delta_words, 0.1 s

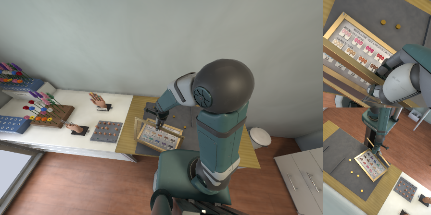R -27 677 289, -29 80 -53, 39 60 70, 1, tips 15 43 123, 20 58 125, 5 60 124. Base. Camera 967, 0 83 56, 100 0 0

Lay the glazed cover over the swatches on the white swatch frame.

R left 2 down 14 near 2 ccw 2 close 1t502512495i500491497m500496499 B500500500
